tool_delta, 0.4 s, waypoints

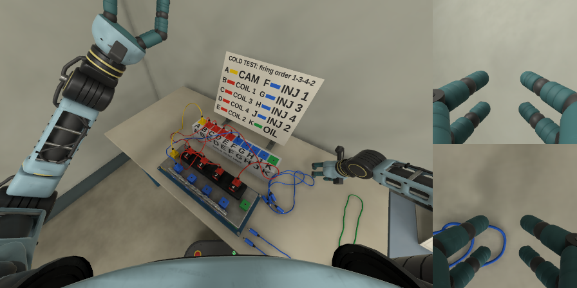R 457 579 286, 8 94 33, 96 1 -26, 30, tips 19 -23 131, 19 23 131, -19 23 131, -19 -23 131. L -119 37 374, 65 -60 46, 60 78 18, 30, tips 19 23 131, 19 -24 131, -19 -24 131, -19 23 131. Base. Head -2 52. Camera 1459, 0 79 61, 100 0 0

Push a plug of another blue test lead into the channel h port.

R491498522499500500490t500505500i500495500m500493500r500507500 L500500500500500500501t500501500i500500500m500500500r500500500 B500500500 E500500
